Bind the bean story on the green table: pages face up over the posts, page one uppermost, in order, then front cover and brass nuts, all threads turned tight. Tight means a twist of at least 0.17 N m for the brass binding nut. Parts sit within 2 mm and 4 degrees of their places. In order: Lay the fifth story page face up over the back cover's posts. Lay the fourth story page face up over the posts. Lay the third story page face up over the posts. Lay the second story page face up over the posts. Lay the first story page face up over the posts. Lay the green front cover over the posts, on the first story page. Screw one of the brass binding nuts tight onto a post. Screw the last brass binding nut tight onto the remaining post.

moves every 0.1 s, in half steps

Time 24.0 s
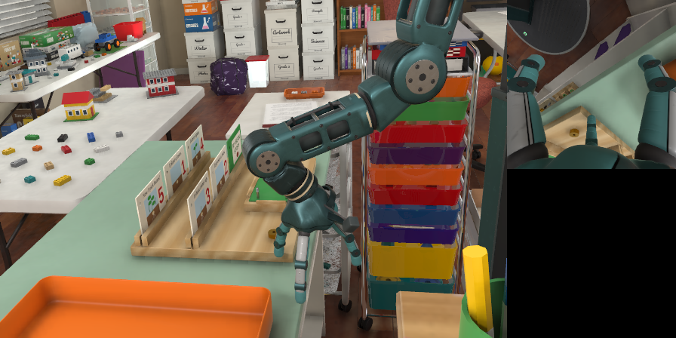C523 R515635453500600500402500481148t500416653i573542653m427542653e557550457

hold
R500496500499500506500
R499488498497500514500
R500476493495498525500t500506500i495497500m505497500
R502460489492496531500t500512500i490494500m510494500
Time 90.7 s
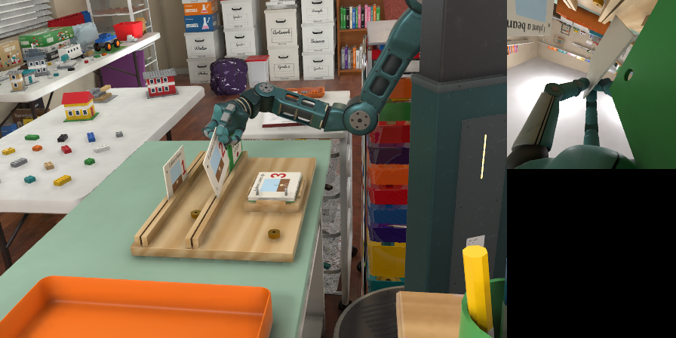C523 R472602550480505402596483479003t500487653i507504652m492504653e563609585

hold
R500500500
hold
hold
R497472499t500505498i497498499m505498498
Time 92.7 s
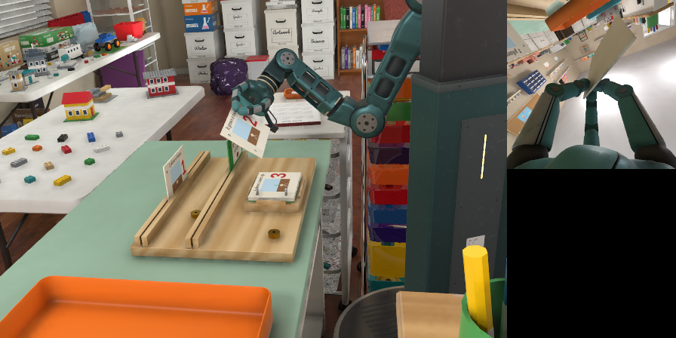C523 R485589550463500407551416480000t500489653i506503651m494504652e567611584

R526532500490508466500
R526534500490508466500
R524536501489508464500
R524540501489508464500
R526544500488508467500
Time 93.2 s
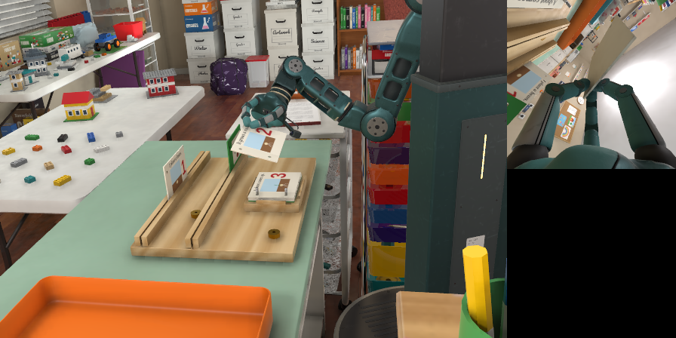C523 R492599550456504410520403486000t500489653i506503651m494504652e574613583

R526550500488508467500
R526560500490506466500
R523566499491506470500
R519564500495504482500
R512554500
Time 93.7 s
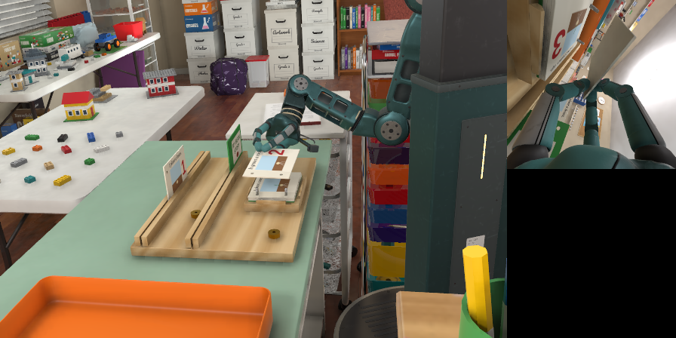C523 R498615550453508412496400493000t500489653i506503651m494504652e582616580

R504532500
R500510500500500500500
R500500500
hold
hold
R500506500500496500500
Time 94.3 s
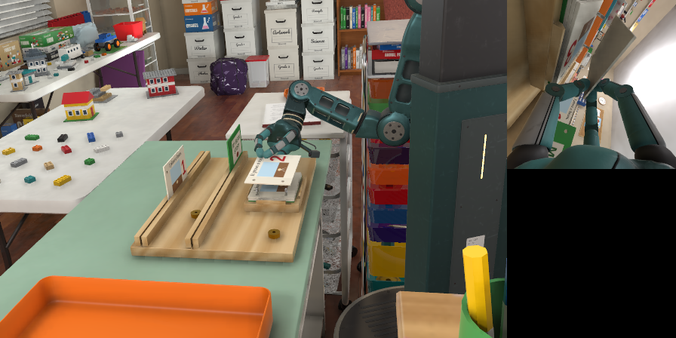C523 R498618550453508412496400493000t500489653i506503651m494504652e584616580

R499510503499494498500
R498512504499494498500
R499510503499494498500
R500506500
R500504500502498499500
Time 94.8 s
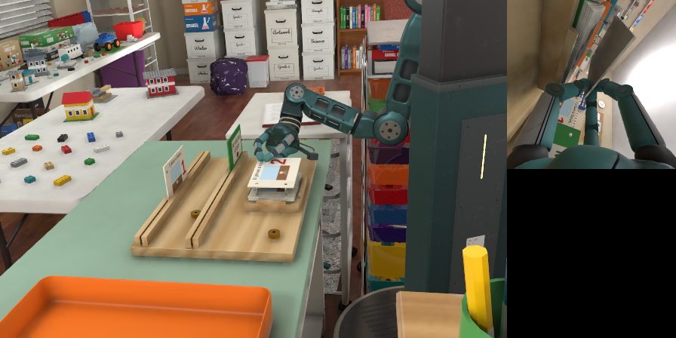C523 R498620550457507410496400494000t500489653i506503651m494504652e582616581

R500502500504500500500
R500502500504500500500
R500502500504500500500
R499502498506500498500
R501500497506500498500
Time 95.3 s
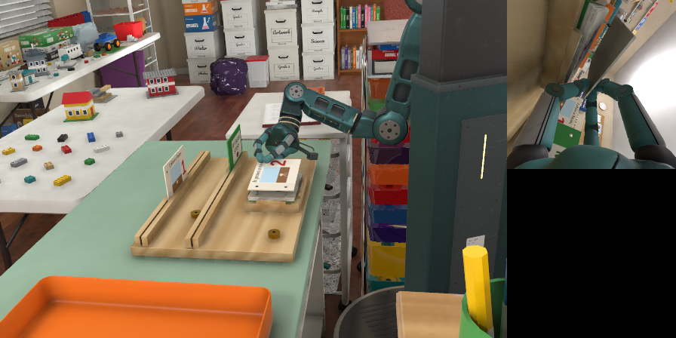C523 R498621550458512410495401490000t500489653i506503651m494504652e581615581

R501500497506500498500
R500500500506500498500
R500500500506500498500
hold
hold
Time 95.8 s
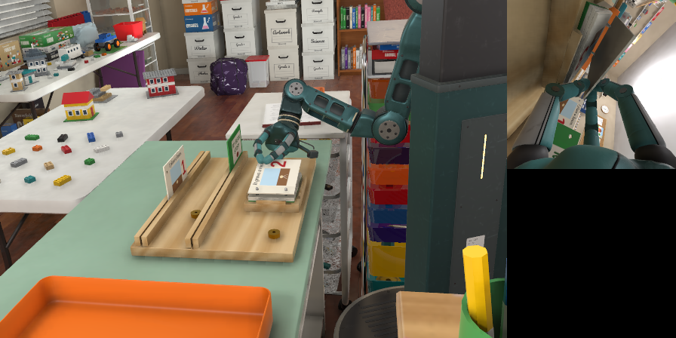C523 R498621550458517411494401484000t500489653i506503651m494504652e581615581

hold
R501500502502500499500t500507497i492496496m509495495
R500500504504500500500t500501500i499500500m501500500
R500500507504500500500t500499500i501500500m499500500
R502502511504500500500t500499499i501501499m499501499
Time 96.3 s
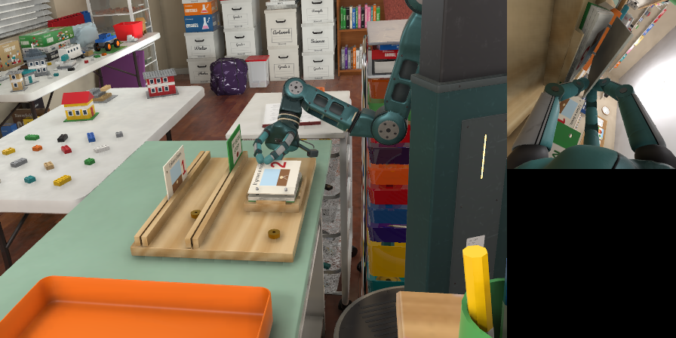C523 R498622551458519411493402482004t500487654i507504652m492504653e580615581

R504506514504500500500t500499499i502501499m498501499
R504508514504500500500t500498499i502501499m498501499
R504508514506500498500t500497499i503502500m497502500
R501508513i502501500
R501508513t500499500m499501500
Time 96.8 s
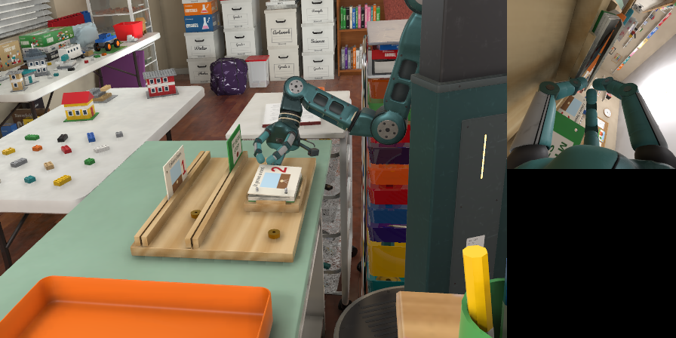C523 R499624555458523412492403478010t500483652i510506651m489506652e581615581

R501506513
R504504514
R504502514t500501500i501501500m499501500
R504500509t500502500i502501501m498501500
hold
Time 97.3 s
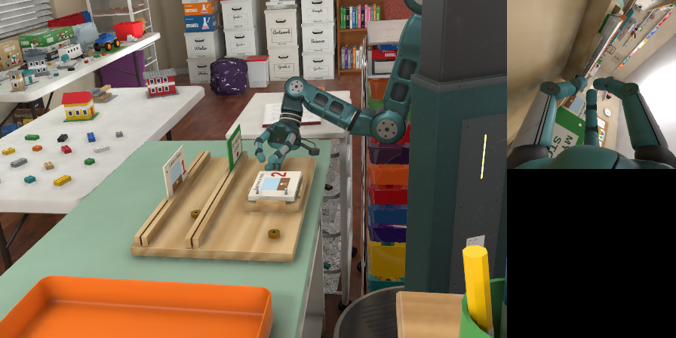C523 R499625558458523412492403478011t500484652i511506651m488507652e581615582

Ri502501501
hold
R497496499503500501500t500497500i504502500m497502500
R496476498504498507500t500491500i508505500m492504500
R493452497509494513500t500492500
R484440501514490522500
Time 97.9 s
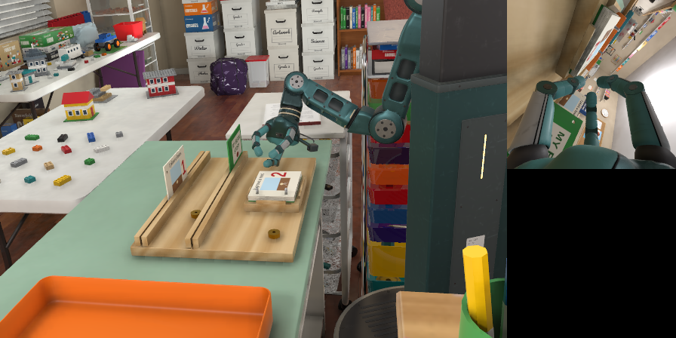C523 R499620557458524412497403474025t500478652i518510652m482510652e579615582

R475438506517488527500
R470444512518488529500
R466452517521488529500
R463458519523488528500
R461464520522488526500
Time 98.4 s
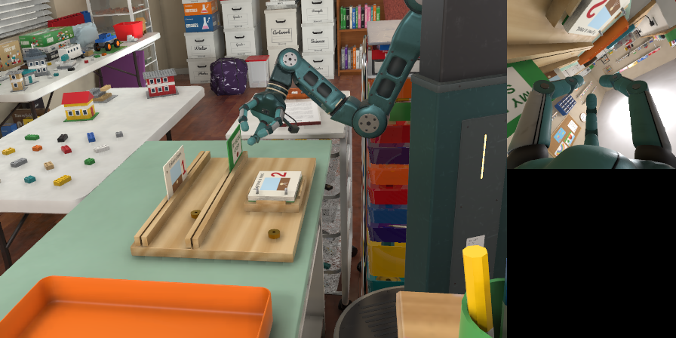C523 R491606561461530413525413458030t500477652i520512652m480512652e568611586

R460470523522486526500
R457472525522486526500
R455476526523486525500
R454478525523486525500
R454482525522484524500
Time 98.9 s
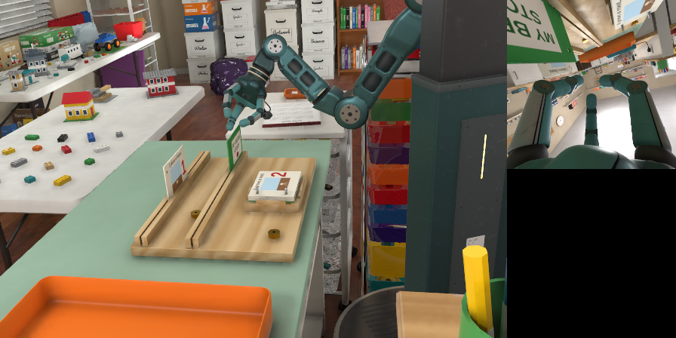C523 R479599567465540415550431447030t500477652i520512652m480512652e557605590

R452484526522482524500
R450488525524482523500
R451490524523482521500
R452494521522480519500
R451496520522478519500
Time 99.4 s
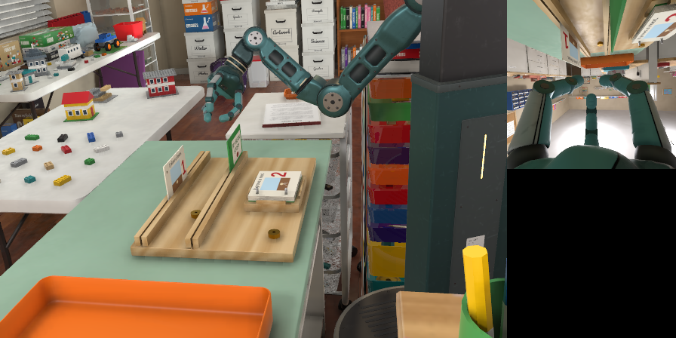C523 R466596574471550419571455447030t500477652i520512652m480512652e547597593

R449502516522478519500
R452506514522476519500
R453512509521474518500
R455516500521474518500
R461528487520476516500
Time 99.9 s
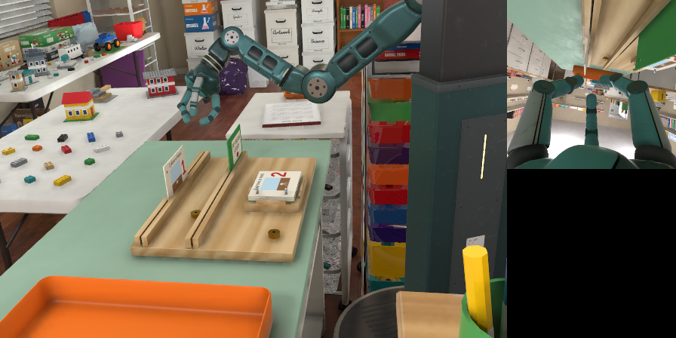C523 R454599577481562424588477459030t500477652i520512652m480512652e537587595

R468536473517478515500
R482538464511484510500
R495532463506494506500
R501520476
hold
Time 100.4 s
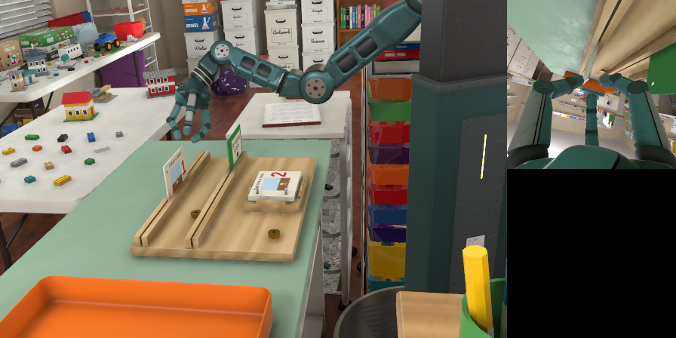C523 R450607569485567428594487468030t500477652i520512652m480512652e536587590

hold
hold
hold
hold
R497512488t500501500i499500500m501499500
R494524475t500502500i499499500
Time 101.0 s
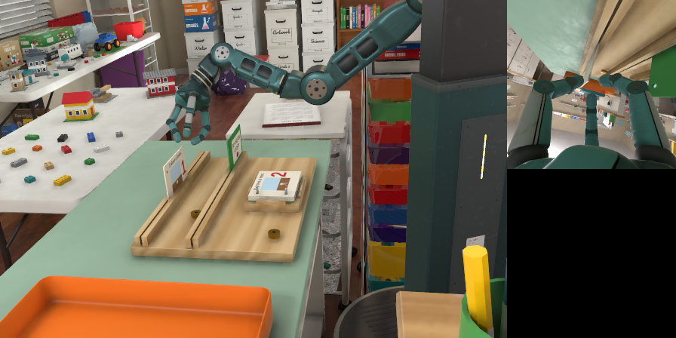C523 R449609568484567427594488468029t500477652i520511652m480511652e536587590

R492528469t500501500
R493526471t500502500i498499500m502499500
R494524475t500502500
R494522480500500500500
R496512486i499499499m502499499
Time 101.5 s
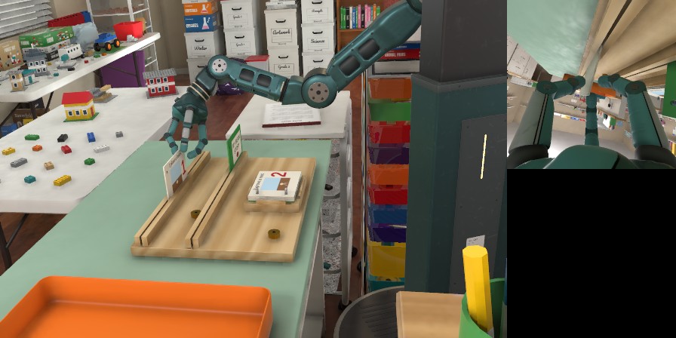C523 R447615561485567427594487468024t500480652i518510652m482510652e536588586

Rt500502500i499499500m501499500
R500500500
hold
Rt500504500i498499500m503498500
Rt500505500i497498500
Rm504498500
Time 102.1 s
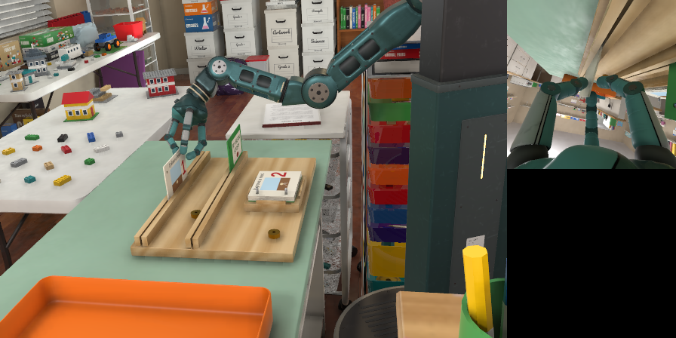C523 R447615561484567427594487468016t500485652i515509652m485509652e536589586

Rt500505500i497498500m504498500
Rt500505500i497498500
Rt500503500i497498500m504498500
Rt500499500i496498501m504497500
hold
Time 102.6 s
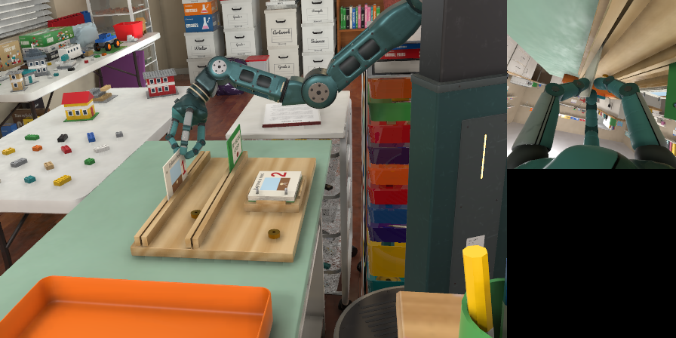C523 R447615561484567427594488468009t500487653i511506653m488507653e536589586

Ri496498500m506497499
Ri495497499m506497499
Ri495497499
Ri495497500m505497499
Rt500504498i499499499m503498498
R501500502
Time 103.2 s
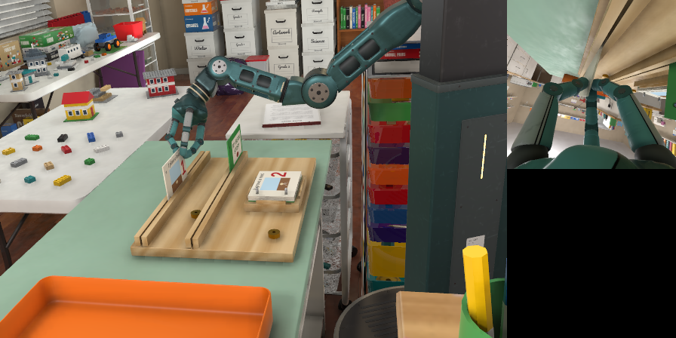C523 R447615561484567427594488468003t500486653i506504653m492504653e536589586

R503498508
R504496517497500499500t500503499
R503492512491500501500
R501486502485500503500
R499480491477500505500
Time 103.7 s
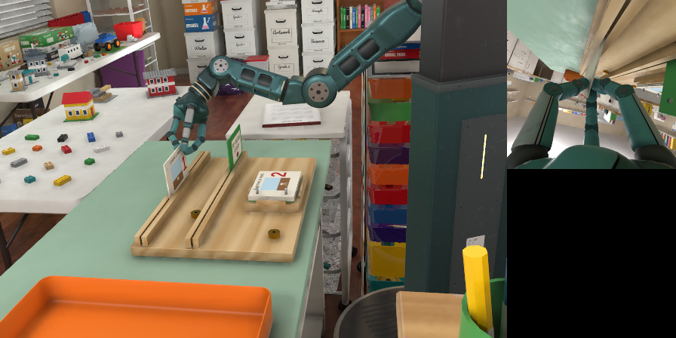C523 R448613562484561422594486469003t500487653i507504652m492504653e537589588

R496478486473500506500
R495478482471500507500
R496478479471500507500
R498480482471500507500
R499482487473500506500
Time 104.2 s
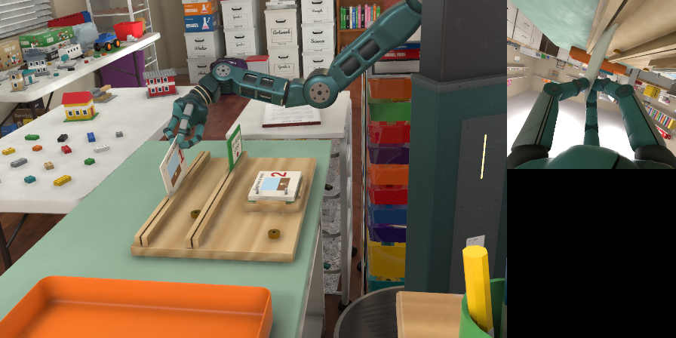C523 R446607557481538409595484473003t500487653i507504652m492504653e538590589

R498484489474500505500
R497486492476500503500
R498486494479500504500
R500488496482500505500
hold
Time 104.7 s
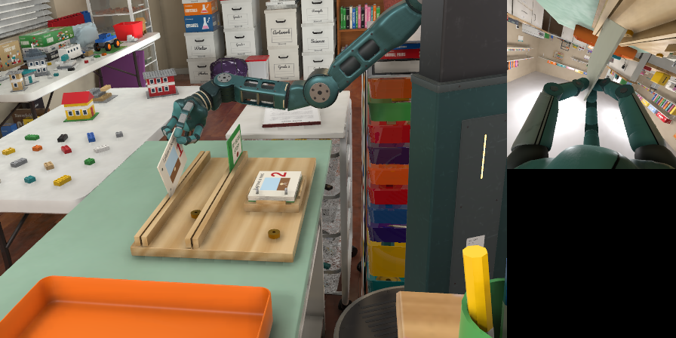C523 R446603555480519404596483477003t500487653i507504652m492504653e538590590

R502498499
hold
hold
R500472500497502495500t500504498i497498498m504498497
R503444501495504489500t500508496i492496495m509495494
R513430499491504479500t500512494i487492492m515492491
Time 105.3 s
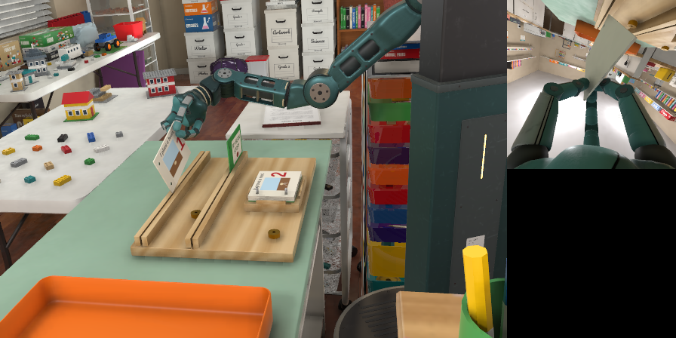C523 R446597555479518404595479476002t500488652i506504652m493504652e539590590

R524434497489506472500t500513493i485491490m516491489
R533448496487508468500
R539462494486508466500
R542476495484508465500
R543484494484508465500
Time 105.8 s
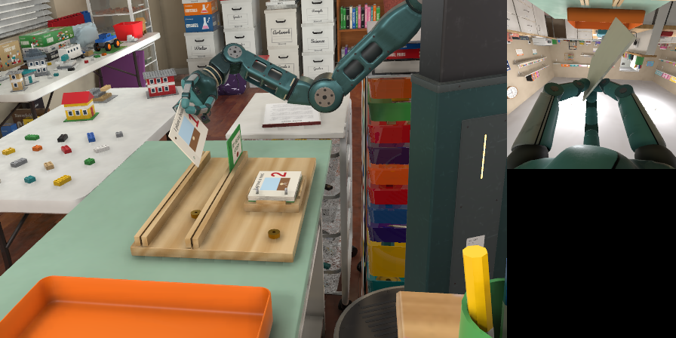C523 R455585554477513404583450473000t500489652i506503651m494504652e542593590

R546492494486508466500
R550498492486508466500
R551504491486508466500
R552510493486508466500
R552516493486508466500
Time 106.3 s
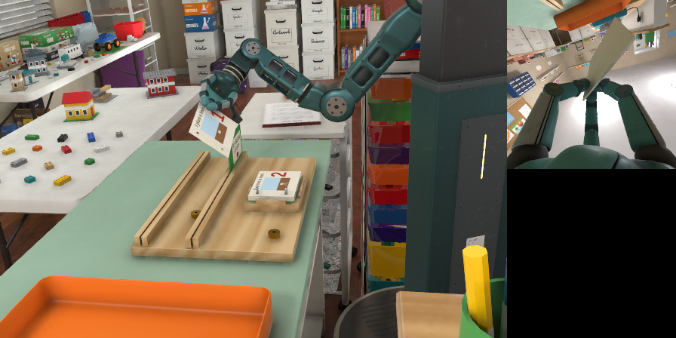C523 R468585552472509404561424475000t500489652i506503651m494504652e550600588

R554520491486508466500
R557524492486508466500
R557530492487508465500
R555538493487508465500
R557546492487508465500
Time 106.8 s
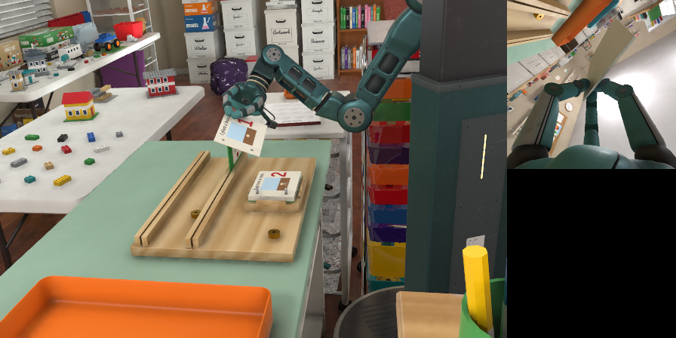C523 R482592550466507406532407482000t500489652i506503651m494504652e561608586

R558554494486510466500
R554562496486510466500
R550574496487508468500
R542582499491508470500
R528574503493506478500
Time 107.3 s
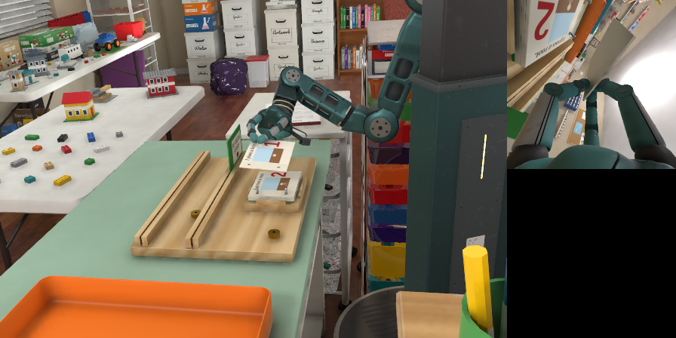C523 R496610549459507409502400492000t500489652i506503651m494504652e577614582

R515558505497504488500
R506532501
hold
hold
R500500500
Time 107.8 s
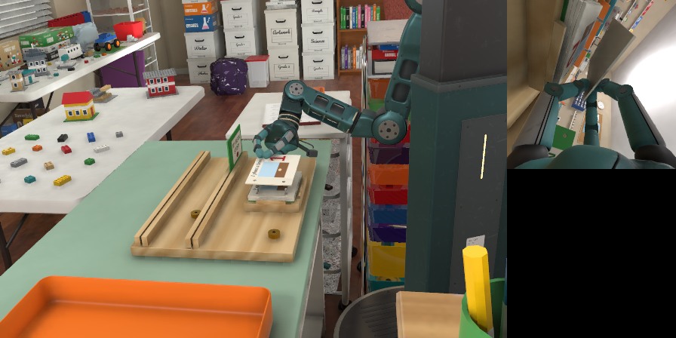C523 R498618549458508410496400493000t500489652i506503651m494504652e581615581

hold
hold
R501508502499496498500
R499514503498494497500
R498510501501496497500
R500504500504498500500
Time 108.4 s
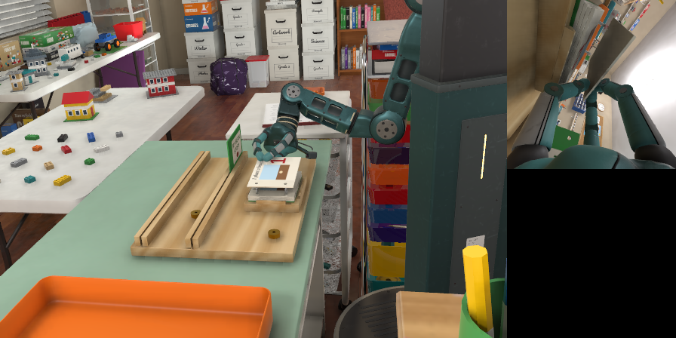C523 R498620550461508408495400493000t500489652i506503651m494504652e580615581

R502500499506500498500
R499500498506500498500m515491490
R499500498506500498500
R499500498506500498500
R500500500506500498500
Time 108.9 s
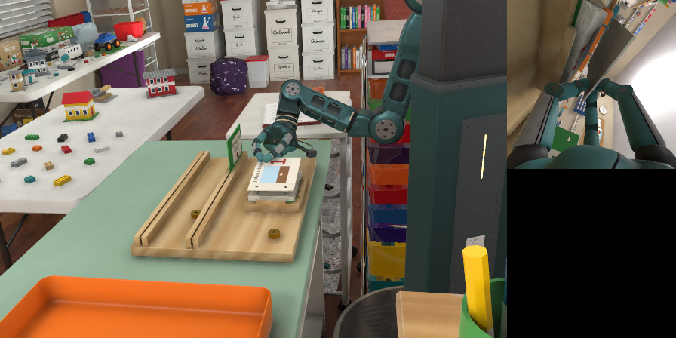C523 R498620549461514409494401488000t500489652i506503651m494504652e579615581

R502500499507500500500
R501500497506500498500
R501502497506500498500
R499500498504500500500
hold
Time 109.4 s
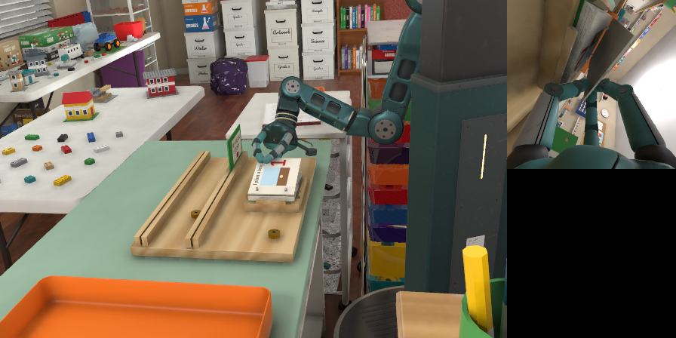C523 R498621549461519410493402482000t500489652i506503651m494504652e578615581

hold
R501500502502500499500t500506497i493496495m508495495
R500500504504500500500t500501500i499500500m501500500
R502502506504500500500t500499500i501500500m499500500
R502502511504500500500t500499500i501501500m499501500
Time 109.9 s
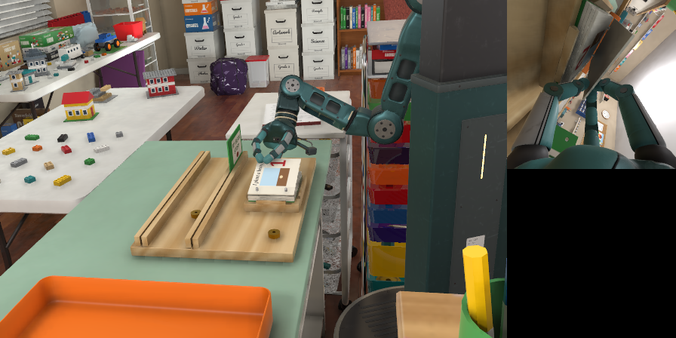C523 R498621550461522410493402480003t500487653i507504652m493504652e578615581

R503506515503500498500t500498499i502501499m498501499
R503506515504500500500
R504508514504500500500
R504508514504500500500
R503508512
